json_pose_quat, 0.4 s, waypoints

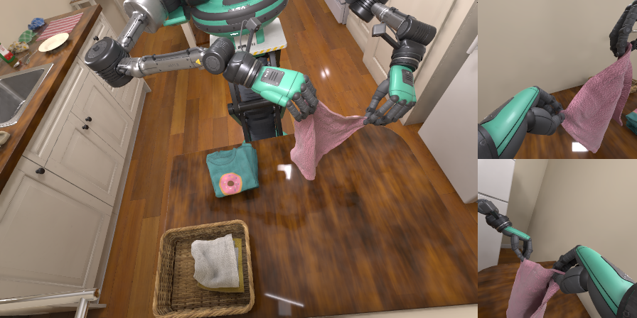R 461 117 1152, 1 44 -90, 61 71 35, 0, tips 15 49 121, 23 57 126, 3 55 126, -13 48 122, -28 51 109. L 443 288 1039, 16 -56 -81, -98 2 -20, 0, tips 21 -47 121, 24 -57 126, 4 -49 122, -12 -50 121, -27 -52 109. Base. Camera 853 16 1556, -56 -13 -82, 7 98 -20
{"right": {"position": [0.461, 0.117, 1.152], "rotation": [0.068, -0.314, -0.923, -0.213], "gripper": 0.000, "thumb": [0.015, 0.049, 0.121], "index": [0.023, 0.057, 0.126], "middle": [0.003, 0.055, 0.126], "ring": [-0.013, 0.048, 0.122], "little": [-0.028, 0.051, 0.109]}, "left": {"position": [0.443, 0.288, 1.039], "rotation": [0.138, 0.645, -0.700, 0.272], "gripper": 0.000, "thumb": [0.021, -0.047, 0.121], "index": [0.024, -0.057, 0.126], "middle": [0.004, -0.049, 0.122], "ring": [-0.012, -0.050, 0.121], "little": [-0.027, -0.052, 0.109]}, "base": [0.000, 0.000, 0.000]}

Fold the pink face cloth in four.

{"right": {"position": [0.461, 0.119, 1.139], "rotation": [0.087, -0.417, -0.888, -0.173], "thumb": [0.020, 0.075, 0.105], "index": [0.020, 0.034, 0.116], "middle": [0.005, 0.044, 0.120], "little": [-0.027, 0.052, 0.109]}, "left": {"position": [0.447, 0.306, 1.050], "rotation": [0.111, 0.654, -0.712, 0.230], "thumb": [0.020, -0.074, 0.105], "index": [0.019, -0.035, 0.116], "middle": [0.005, -0.046, 0.120]}}
